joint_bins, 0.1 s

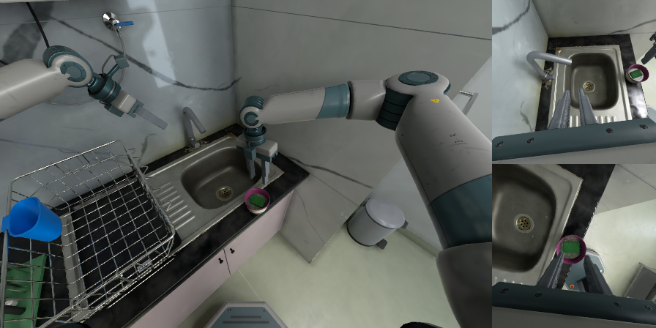R joints 96 18 -104 100 96 -84 116, 557 -46 1023, -7 -10 -99, -58 -81 13, 46. L joints 93 62 -81 106 92 -67 4, 672 300 1180, 41 -36 -84, -66 -75 0, 18. Torso joints 805. Base. Head 0 46. Camera 137 2 1531, 69 0 -72, 0 -100 0

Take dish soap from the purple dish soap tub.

124 127 125 127 125 132 122 91 128 128 128 128 128 128 128 35 128 128 128 128 128 128
